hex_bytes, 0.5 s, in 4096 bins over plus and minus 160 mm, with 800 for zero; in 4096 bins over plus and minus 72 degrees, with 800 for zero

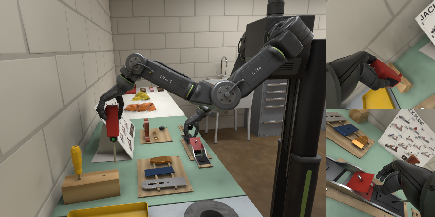R 133 439 1035, 0 100 -8, -100 0 -2, 16, tips 13 25 104, 20 54 106, 5 54 105, -8 34 55, -18 33 49. L -185 220 719, -2 100 -1, 100 2 9, 36, tips 14 -15 104, 18 -63 105, 3 -63 105, -10 -59 102, -24 -58 92. Base. Camera 1357, -1 27 96, 100 3 0

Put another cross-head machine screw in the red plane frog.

59A5A963881690477DCAB7FF7F0800800800800800800800800800800800800800ADECB97EC7FA7FD9D1BCF800800800800800800800800800800800800800800800800800800
